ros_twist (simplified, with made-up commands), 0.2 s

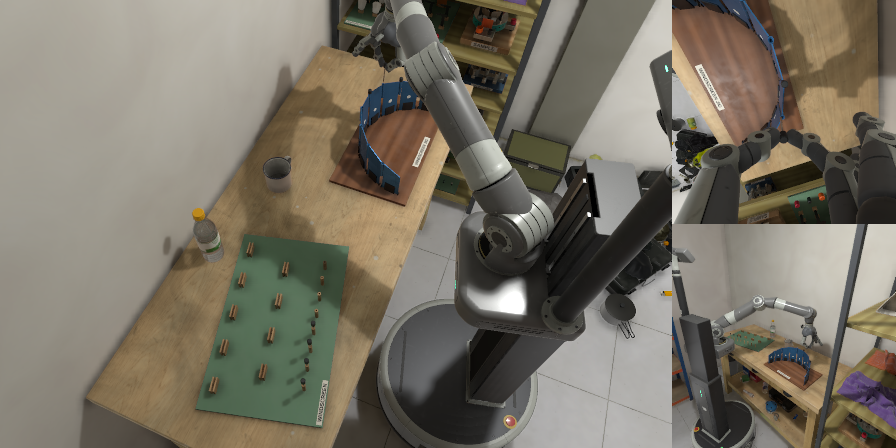R 412 -635 254, 7 -5 -100, 83 -56 9, 6, tips 0 -17 175, 30 98 175, 0 13 178, -30 106 171. Base. Camera 361 697 1338, 9 -55 -83, -99 -15 0

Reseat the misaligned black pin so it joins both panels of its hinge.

twist: {linear: {x: 0.004, y: -0.010, z: -0.007}, angular: {x: 0.00, y: 0.00, z: 0.00}}
gripper: {position: 0.000}
thumb: {thumb_x: 0.000, thumb_y: 0.000, thumb_z: 0.000}
index: {index_x: 0.000, index_y: 0.000, index_z: 0.000}
middle: {middle_x: 0.000, middle_y: 0.000, middle_z: 0.000}
ring: {ring_x: 0.000, ring_y: 0.000, ring_z: 0.000}
cmd_vel: {linear: {x: 0.000, y: 0.000}, angular: {z: 0.00}}
